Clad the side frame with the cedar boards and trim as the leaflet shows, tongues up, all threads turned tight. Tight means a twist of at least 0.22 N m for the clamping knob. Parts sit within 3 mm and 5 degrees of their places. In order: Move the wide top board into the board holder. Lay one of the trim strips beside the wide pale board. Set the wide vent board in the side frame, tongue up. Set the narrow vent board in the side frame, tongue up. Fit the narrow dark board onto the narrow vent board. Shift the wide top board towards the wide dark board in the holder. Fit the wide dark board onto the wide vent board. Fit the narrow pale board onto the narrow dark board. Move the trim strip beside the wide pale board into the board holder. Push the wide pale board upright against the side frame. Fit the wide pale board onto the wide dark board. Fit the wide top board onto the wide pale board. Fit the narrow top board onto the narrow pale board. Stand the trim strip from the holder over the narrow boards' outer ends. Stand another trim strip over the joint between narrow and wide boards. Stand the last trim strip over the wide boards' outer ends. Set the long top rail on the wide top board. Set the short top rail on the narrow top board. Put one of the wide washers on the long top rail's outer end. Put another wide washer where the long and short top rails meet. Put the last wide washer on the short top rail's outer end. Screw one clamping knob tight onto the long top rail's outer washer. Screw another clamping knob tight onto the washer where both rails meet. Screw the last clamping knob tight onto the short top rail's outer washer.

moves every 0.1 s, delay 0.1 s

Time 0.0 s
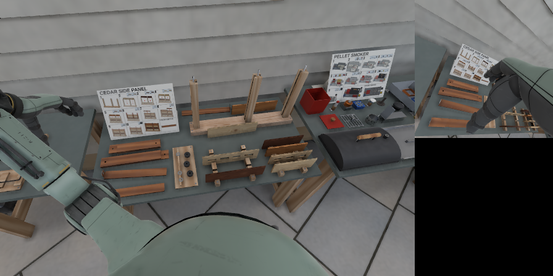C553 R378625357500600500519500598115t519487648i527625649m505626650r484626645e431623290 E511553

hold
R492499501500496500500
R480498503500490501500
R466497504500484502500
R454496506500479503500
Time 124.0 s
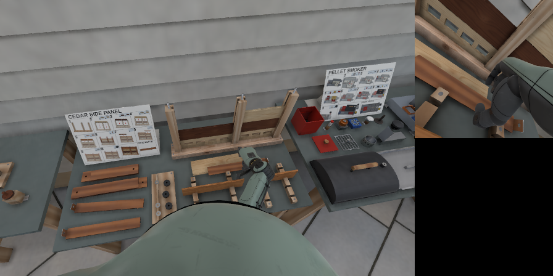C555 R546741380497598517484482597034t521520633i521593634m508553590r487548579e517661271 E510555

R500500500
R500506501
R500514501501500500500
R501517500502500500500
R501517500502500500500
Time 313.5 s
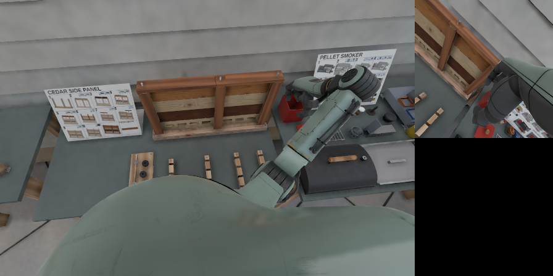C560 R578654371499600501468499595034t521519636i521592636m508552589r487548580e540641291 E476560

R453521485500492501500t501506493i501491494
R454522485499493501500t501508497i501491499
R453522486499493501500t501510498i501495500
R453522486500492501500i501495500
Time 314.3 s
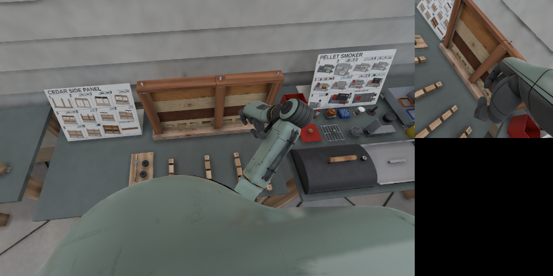C560 R539672359499600501449499586014t522533629i524579630m508552589r487548580e518657276 E476560

R454522486499493501500t500500499i500497499m500500499r500500499
R454521486500492501500t500501500i500499500m500501500r499500500
R454521485500492501500t500501500i500499500r500500499
R454521484500493501500i500501500m500500501r500500501
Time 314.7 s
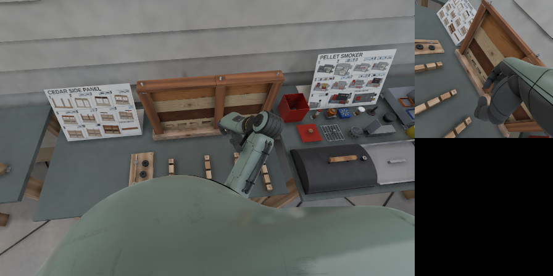C560 R519682352499600500439499579012t522534629i524577630m508553589r486548579e506662265 E476560

R454521485500493501500
R453521485500493501500
R453520486501493501500
R454520486501493501500
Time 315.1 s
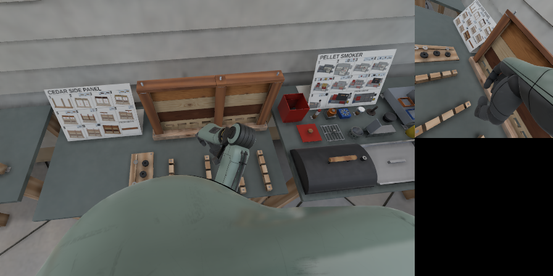C560 R498691346499600500431499572012t522534629i524578630m508552590r486548580e497664253 E476560

R454521485500493501500
R454521485500493501500
R454521486500493501500
R454522486500493501500
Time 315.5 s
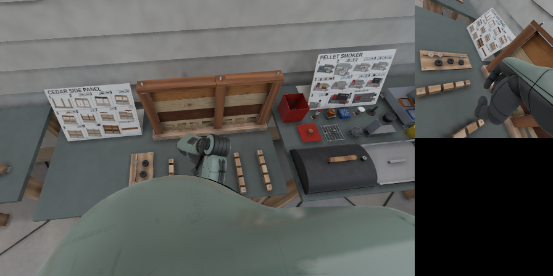C560 R477700339499600500423499564012t522534629i524578630m508552590r486548580e494665243 E476560

R454523485500493501500
R454522486501493501500
R454522486501493501500
R454522486501493501500
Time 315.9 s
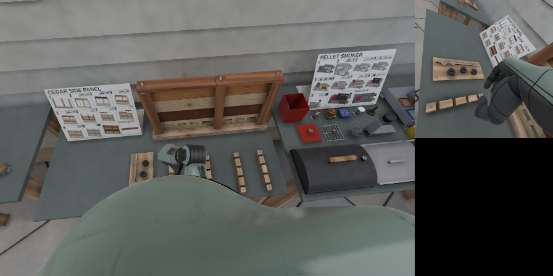C560 R457710333499600500417499556012t522534629i524578630m508552590r486548580e495665236 E476560

R454521485500493501500
R453520484500493501500
R452519485501493502500
R453518485501493502500
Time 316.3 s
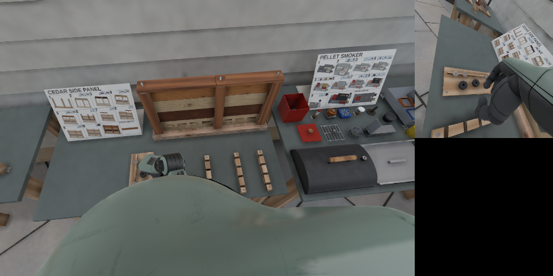C560 R434720325499600500411499545012t522534629i524578630m508552590r486548580e497665237 E476560

R453519485500493502500
R454522485500493501500
R459528486501494501500
R466533489501495502500
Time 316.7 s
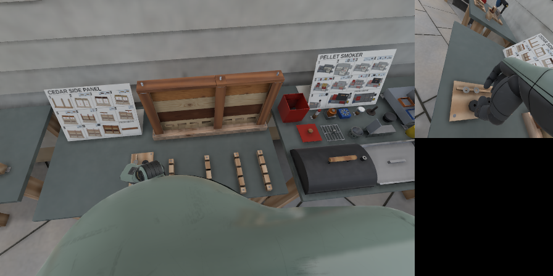C560 R417729319499600501407499536012t522534629i524578630m508552590r486548580e496665241 E476560

R480531493
R491525498
R498514500500500501500
R500504501
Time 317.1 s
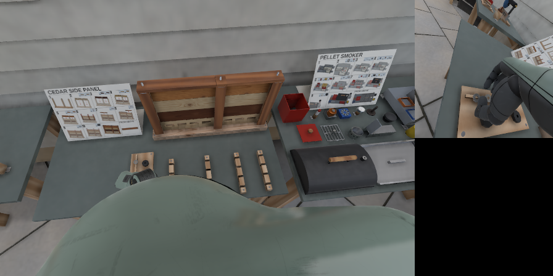C560 R409741316498600501406498533012t522534629i524578630m508552590r486548580e493665245 E476560

hold
hold
R499497499499506499500t500498500i499502500
R499495497499512498500t500494500i499506500
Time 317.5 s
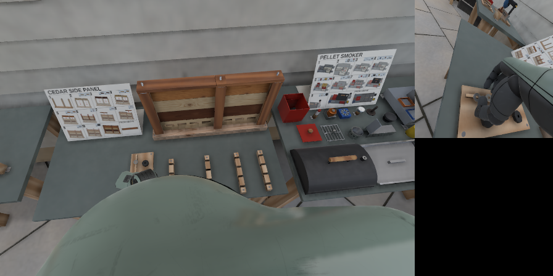C560 R409741317498600500407498536012t522534629i523578630m508552590r486548580e493665245 E476560

R499493495499516497500t500491501i499509500
R499492494498519497500t500490501i499510501
R499491494498520497500t496490507i498510507
R499491495498521497500t496490512i498507510
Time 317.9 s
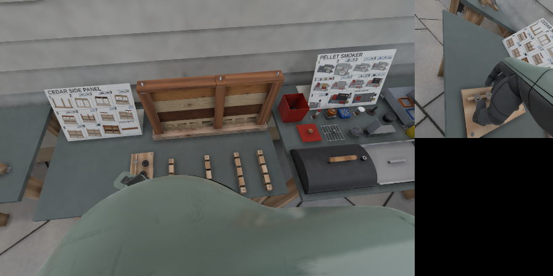C560 R409738314503600498420503560030t521523631i522590633m508552590r486548580e496665243 E476560

R499490495497522497500t498490515i498510516
R499490494497523497500t500490512i499507512
R499490494497524497500t503494507i500505507
R499490493496524497500i500504502
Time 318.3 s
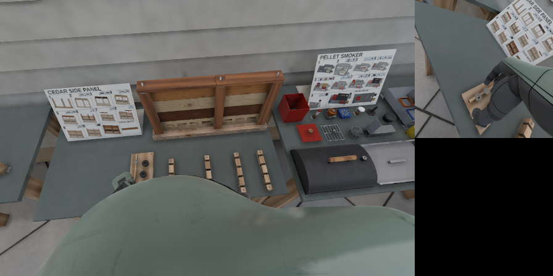C560 R409733311505600492446510584048t520510647i520601649m508552590r486548580e495665243 E476560

R499489494495524497500t501499501
R499489494495525498500t500498500
R500491493495525499500t499498500
R500492493495524499500t499499500
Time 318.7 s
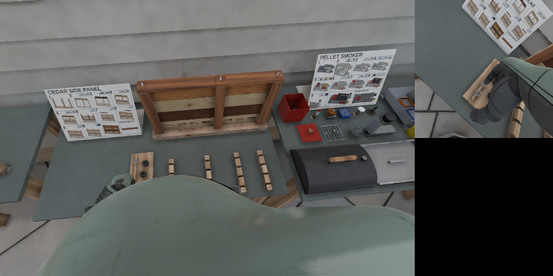C560 R408729308503599485476516596051t521509648i520604650m508552590r486548580e493665245 E476560

R500495494495523499500
R500503494495522499500
R500511495495518499500
R500518497497510500500
